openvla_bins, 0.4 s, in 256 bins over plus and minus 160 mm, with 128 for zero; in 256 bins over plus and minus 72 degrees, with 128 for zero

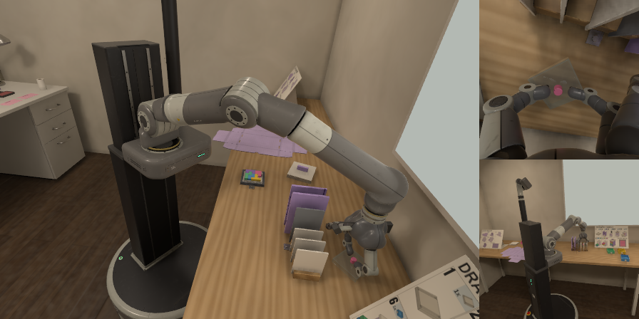R 337 300 768, -6 85 52, -7 -52 85, 29, tips 0 -27 158, 30 125 157, 0 25 160, -30 125 157. Base. Camera 655, 6 -85 -52

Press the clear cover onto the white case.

128 128 128 128 128 128 26 128 133 128 128 128 128 128 122 128 128 128 128 128 128 128
